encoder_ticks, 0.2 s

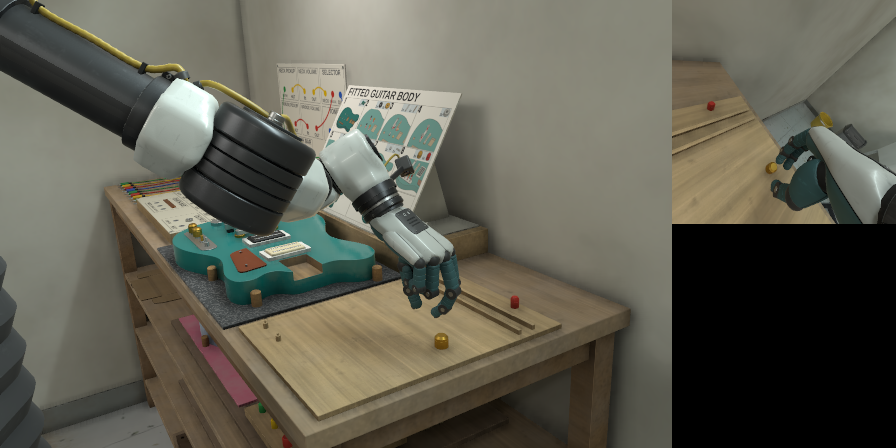R joints -13 57 88 27 -98 127, 244 -644 910, 0 0 -100, -60 -80 0, 21, tips 15 29 124, 23 65 125, 6 65 125, -10 41 66, -21 39 59. Torso joints 457. Base. Camera -529 -570 1272, 95 6 -30, 4 -100 -7
1902,2696,3049,2360,932,3491,21,15,29,124,23,65,125,6,65,125,-10,41,66,-21,39,59,457,0,0,2048

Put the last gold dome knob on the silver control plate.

1910,2678,2993,2345,958,3486,21,15,29,125,23,65,125,7,65,126,-10,41,66,-21,39,59,457,0,0,2048
